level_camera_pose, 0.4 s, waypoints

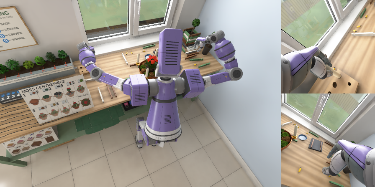R 550 791 979, 0 100 1, -30 -1 95, 22, tips 15 21 124, 15 73 125, 6 43 74, -10 40 66. L -362 1008 1026, 0 100 0, -10 0 -99, 12, tips 15 -32 124, 24 -57 126, 6 -62 126, -10 -41 58. Base. Camera 1947, 8 84 53, 100 -9 0
R637698495500600501470499595022t500500500i500500500m500500500r500500500 L410752507500600500490500401012t500500500i500500500m500500500r500500500 B500500500

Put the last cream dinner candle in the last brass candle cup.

Rr500500499 L417736502500600500485500401000t501490497i499505498m500507498r500499499
